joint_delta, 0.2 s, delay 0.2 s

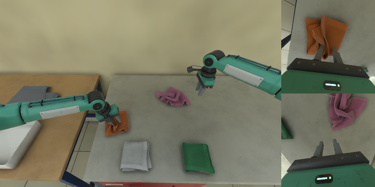R joints 79 50 -84 86 83 -87 -54, 652 -342 967, 0 -1 -100, 100 1 0, 34. L joints 67 46 -91 110 72 -63 79, 519 143 855, 6 -28 -96, 24 -93 29, 33. Torso joints 690. Base. Head 0 46. Camera 137 0 1482, 69 0 -72, 0 -100 0

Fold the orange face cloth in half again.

L503497496497499486503479 B500500500
